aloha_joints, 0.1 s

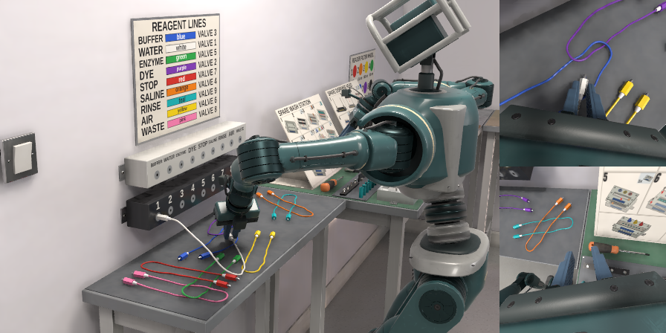R joints 78 109 -75 130 94 -55 2, 368 -396 1038, 54 20 -82, 34 -94 0, 30. L joints 92 52 -118 111 66 -33 25, 485 155 877, 38 -39 -83, -71 -70 0, 14. Torso joints 408. Base. Camera -285 1601 1516, 43 -86 -26, -90 -45 1
[1.612, 0.907, -2.067, 1.935, 1.159, -0.577, 0.442, 0.12, 1.365, 1.909, -1.316, 2.273, 1.643, -0.957, 0.035, 0.28, 0.408, 0.000, 0.000, 0.000]

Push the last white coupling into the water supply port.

[1.698, 0.932, -2.062, 1.986, 1.220, -0.635, 0.454, 0.00, 1.365, 1.908, -1.316, 2.274, 1.641, -0.957, 0.037, 0.28, 0.408, 0.000, 0.000, 0.000]
